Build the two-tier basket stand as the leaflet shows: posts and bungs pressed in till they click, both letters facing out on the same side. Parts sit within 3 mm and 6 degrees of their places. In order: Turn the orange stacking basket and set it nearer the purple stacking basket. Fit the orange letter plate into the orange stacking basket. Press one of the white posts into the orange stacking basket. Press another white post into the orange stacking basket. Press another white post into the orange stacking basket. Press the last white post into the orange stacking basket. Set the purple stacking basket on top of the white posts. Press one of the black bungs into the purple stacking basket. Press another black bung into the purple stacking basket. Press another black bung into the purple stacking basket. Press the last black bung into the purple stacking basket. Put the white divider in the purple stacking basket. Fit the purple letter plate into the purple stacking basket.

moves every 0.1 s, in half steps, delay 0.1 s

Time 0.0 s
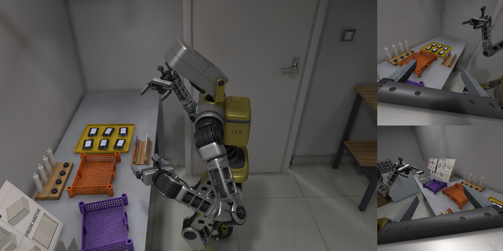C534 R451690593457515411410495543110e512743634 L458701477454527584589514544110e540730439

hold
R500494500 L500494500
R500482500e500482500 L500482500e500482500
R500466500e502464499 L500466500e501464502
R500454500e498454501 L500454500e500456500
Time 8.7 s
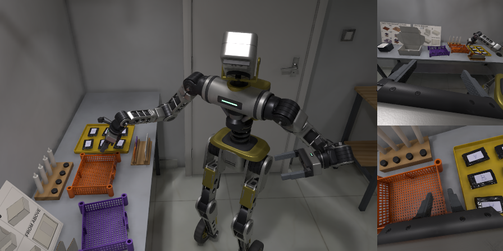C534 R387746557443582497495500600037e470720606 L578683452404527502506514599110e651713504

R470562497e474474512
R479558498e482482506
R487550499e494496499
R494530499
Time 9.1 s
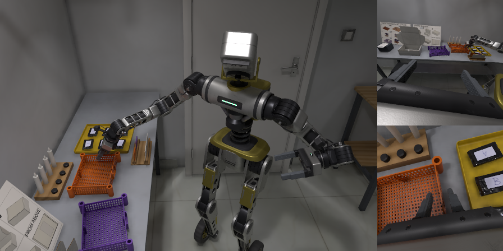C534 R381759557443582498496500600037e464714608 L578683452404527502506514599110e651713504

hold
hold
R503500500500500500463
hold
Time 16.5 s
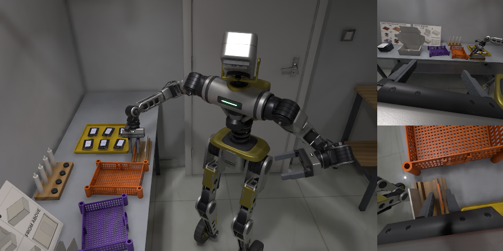C534 R427757562502591458400500496013e480701634 L578683452404527502506514599110e651713504

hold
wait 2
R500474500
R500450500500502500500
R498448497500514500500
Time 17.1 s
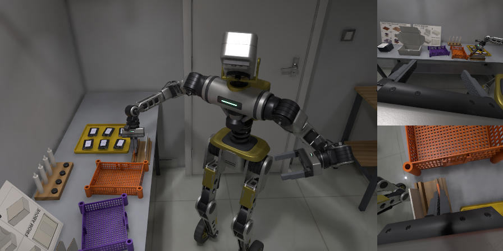C534 R427755562502590457400500496003e480700634 L578683452404527502506514599110e651713504

R494458492500526500500
R490470490500532500500
R487480489500536500500
R490484490500536500500
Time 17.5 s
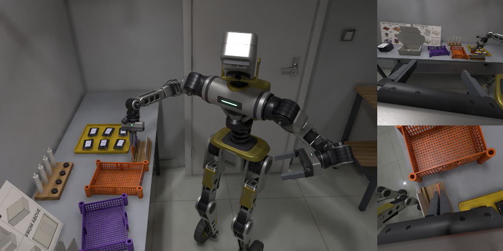C534 R426745561495591458401500513003e480699635 L578683452404527502506514599110e651713504

R490486490500536500500
R489488491500536500500
R489488491500536500500
R490490490500536500500
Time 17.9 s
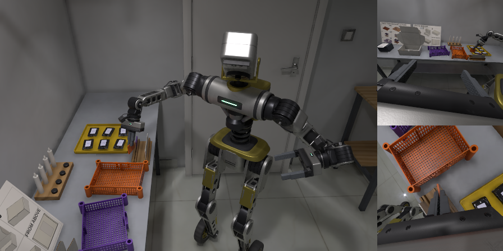C534 R424742559483591461408500540003e480701634 L578683452404527502506514599110e651713504

R490490490500534500500
R489492491500534500500
R489494491500536500500
R489496488500536500500
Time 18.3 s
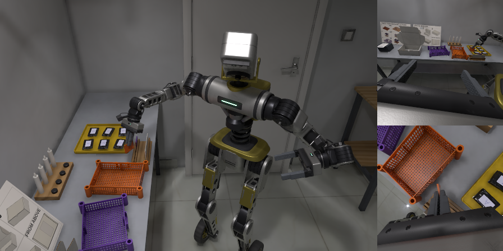C534 R421740557473591467422500563003e478703632 L578683452404527502506514599110e651713504

R488496487500536500500
R489498488500536500500
R489500488500536500500
R489500488500536500500
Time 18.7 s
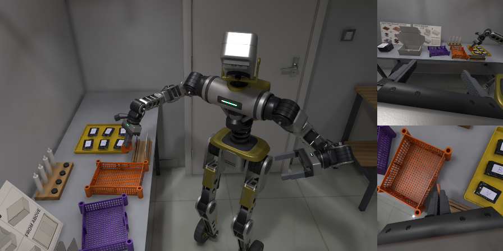C534 R419739554465591476443500582003e474705628 L578683452404527502506514599110e651713504

R487500489500536500500
R489500488500536500500
R489500488500536500500
R489500488500536500500
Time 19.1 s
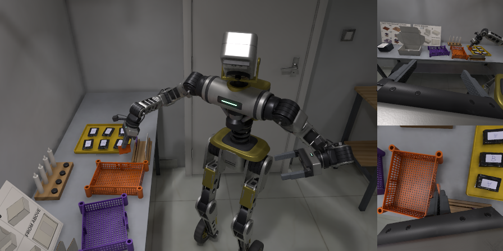C534 R416739552460591486467500595003e469707622 L578683452404527502506514599110e651713504

R489500488499534498500e468494474
R491500487499534498500e462480478
R492500489500532500500e462480478
R495500494500520500500e478490487
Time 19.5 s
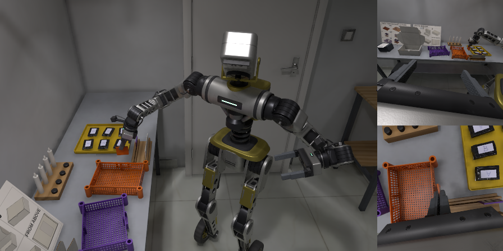C534 R414739549458591498494500600003e462706616 L578683452404527502506514599110e651713504

hold
hold
hold
R498510484e488492494
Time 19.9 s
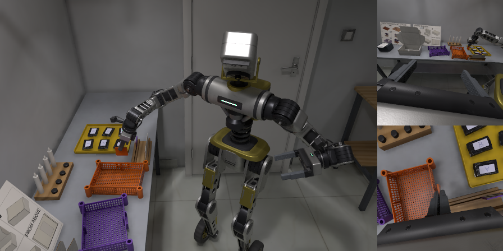C534 R413739548458591501503500600003e459705614 L578683452404527502506514599110e651713504

R497522472498502501500e479488485
R497526475e487498485
R497528482
R499520488
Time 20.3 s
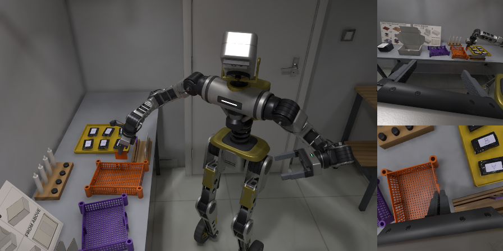C534 R413743544458591501504500600003e456704612 L578683452404527502506514599110e651713504

R501514494
R499514498
R500516500
R501512502
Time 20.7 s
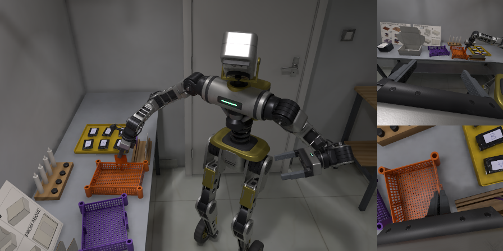C534 R412747543458591501504501600003e457706610 L578683452404527502506514599110e651713504

hold
R500500500
hold
R500502500
R500510500
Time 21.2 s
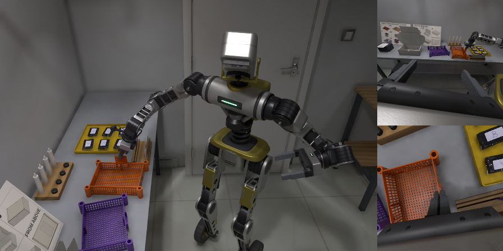C534 R412748543458591501504501600003e457706610 L578683452404527502506514599110e651713504

R500520500
R500526500
R500526500500500500514
R500514500500500500512
